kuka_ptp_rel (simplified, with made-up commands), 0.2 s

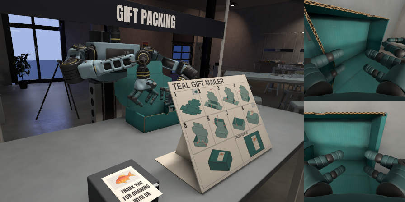R joints 74 29 -68 93 78 -101 151, 489 -87 94, 0 7 -100, -2 -100 -7, 38, tips 19 -27 112, 19 27 111, -19 27 111, -19 -27 111. L joints 66 41 -71 92 107 -64 130, 496 39 82, -5 -70 -71, 2 -71 70, 39, tips 19 27 112, 19 -28 112, -19 -28 112, -19 27 111. Torso joints 602. Base. Camera 1175 -595 349, -75 61 -26, 62 78 3

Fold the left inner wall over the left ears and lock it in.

R: PTP_REL {A1 -0.62, A2 -0.66, A3 -0.27, A4 -0.33, A5 -0.69, A6 1.17, A7 0.21}
R: GRIP(38.2)
L: GRIP(40.0)
